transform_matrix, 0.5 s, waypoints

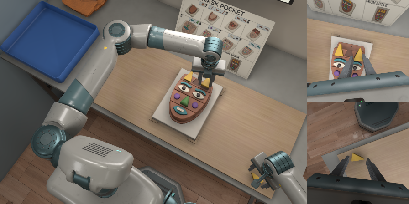R 385 -405 53, -1 0 -100, 48 88 0, 68. L 631 -41 130, 0 0 -100, 33 -95 0, 35. Base. Camera 66 -211 1264, 30 26 -92, 51 -86 -8
right matrix: -0.875 0.484 -0.006 0.385 0.484 0.875 -0.001 -0.405 0.005 -0.003 -1.000 0.053; gripper: 0.068
left matrix: 0.945 0.326 -0.001 0.631 0.326 -0.945 0.001 -0.041 0.000 -0.001 -1.000 0.130; gripper: 0.035
base: 0.000 0.000 0.000

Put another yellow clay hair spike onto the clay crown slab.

right matrix: -0.875 0.484 -0.006 0.385 0.484 0.875 0.000 -0.405 0.006 -0.003 -1.000 0.035
left matrix: 0.944 0.329 0.002 0.631 0.329 -0.944 0.001 -0.041 0.002 0.000 -1.000 0.114; gripper: 0.030
base: 0.000 0.000 0.001
